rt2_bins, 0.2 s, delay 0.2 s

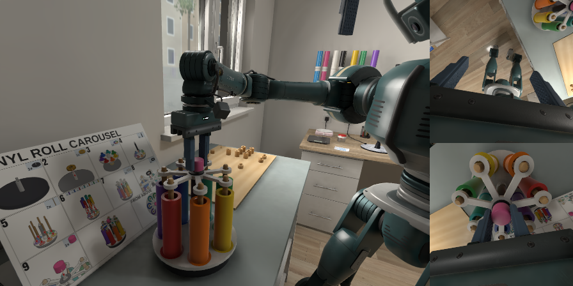R 579 -125 233, 0 0 -100, 86 51 0, 31. L 401 115 503, 0 0 -100, 0 -100 0, 110. Base. Camera 699 343 426, -31 -91 -29, -95 32 4

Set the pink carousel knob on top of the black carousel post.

0 128 128 128 127 128 50 210 128 128 128 128 128 128 0 128 128 128
